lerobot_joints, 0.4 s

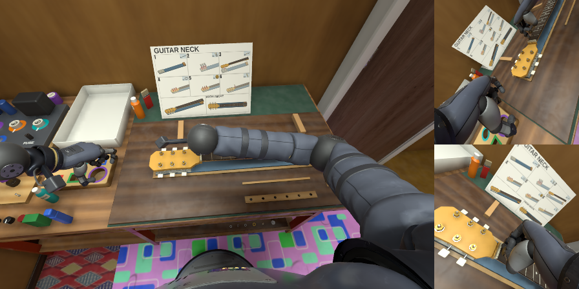R joints 54 20 -77 109 21 -95 81, 493 -11 954, 0 1 -100, 100 -8 0, 0, tips 23 47 82, 17 52 126, 6 44 76, -10 40 67, -22 38 64. L joints 69 82 -88 123 74 -40 5, 435 283 993, 0 1 -100, -77 63 1, 37, tips 15 -11 113, 15 -82 113, 7 -44 74, -10 -40 66, -22 -39 60. Torso joints 788. Base. Head -9 54. Camera 122 -11 1492, 58 -9 -81, -16 -99 0
{"right_j1.pos": 53.7, "right_j2.pos": 20.3, "right_j3.pos": -76.6, "right_j4.pos": 109.2, "right_j5.pos": 20.6, "right_j6.pos": -95.3, "right_j7.pos": 81.3, "right_grip.pos": 0, "right_thumb_x.pos": 23.3, "right_thumb_y.pos": 46.7, "right_thumb_z.pos": 81.8, "right_index_x.pos": 17.1, "right_index_y.pos": 51.9, "right_index_z.pos": 125.6, "right_middle_x.pos": 5.6, "right_middle_y.pos": 43.7, "right_middle_z.pos": 75.6, "right_ring_x.pos": -10.0, "right_ring_y.pos": 39.8, "right_ring_z.pos": 67.3, "right_little_x.pos": -22.4, "right_little_y.pos": 38.2, "right_little_z.pos": 64.0, "left_j1.pos": 68.7, "left_j2.pos": 82.1, "left_j3.pos": -87.5, "left_j4.pos": 123.4, "left_j5.pos": 73.6, "left_j6.pos": -39.6, "left_j7.pos": 5.3, "left_grip.pos": 38, "left_thumb_x.pos": 15.4, "left_thumb_y.pos": -11.3, "left_thumb_z.pos": 112.5, "left_index_x.pos": 15.2, "left_index_y.pos": -82.0, "left_index_z.pos": 113.1, "left_middle_x.pos": 6.5, "left_middle_y.pos": -43.8, "left_middle_z.pos": 74.0, "left_ring_x.pos": -9.9, "left_ring_y.pos": -40.2, "left_ring_z.pos": 65.8, "left_little_x.pos": -21.6, "left_little_y.pos": -39.0, "left_little_z.pos": 59.5, "t1.pos": 788.4, "forward.pos": 0.0, "left.pos": 0.0, "turn_left.pos": 0.0, "pan.pos": -9.0, "tilt.pos": 54.0}

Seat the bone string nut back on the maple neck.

{"right_j1.pos": 52.3, "right_j2.pos": 21.7, "right_j3.pos": -78.5, "right_j4.pos": 111.8, "right_j5.pos": 14.3, "right_j6.pos": -93.9, "right_j7.pos": 83.9, "right_grip.pos": 0, "right_thumb_x.pos": 21.5, "right_thumb_y.pos": 43.7, "right_thumb_z.pos": 80.4, "right_index_x.pos": 17.1, "right_index_y.pos": 47.9, "right_index_z.pos": 124.6, "right_middle_x.pos": 6.5, "right_middle_y.pos": 44.0, "right_middle_z.pos": 74.8, "right_ring_x.pos": -10.0, "right_ring_y.pos": 39.7, "right_ring_z.pos": 66.8, "right_little_x.pos": -22.2, "right_little_y.pos": 38.9, "right_little_z.pos": 60.6, "left_j1.pos": 68.7, "left_j2.pos": 82.1, "left_j3.pos": -87.5, "left_j4.pos": 123.4, "left_j5.pos": 73.5, "left_j6.pos": -39.7, "left_j7.pos": 5.4, "left_grip.pos": 38, "left_thumb_x.pos": 14.7, "left_thumb_y.pos": -11.8, "left_thumb_z.pos": 112.3, "left_index_x.pos": 14.5, "left_index_y.pos": -82.1, "left_index_z.pos": 112.9, "left_middle_x.pos": 6.5, "left_middle_y.pos": -43.4, "left_middle_z.pos": 73.3, "left_ring_x.pos": -9.9, "left_ring_y.pos": -40.2, "left_ring_z.pos": 65.1, "left_little_x.pos": -21.4, "left_little_y.pos": -39.0, "left_little_z.pos": 59.7, "t1.pos": 788.4, "forward.pos": -0.1, "left.pos": 0.0, "turn_left.pos": 0.0, "pan.pos": -9.0, "tilt.pos": 54.0}
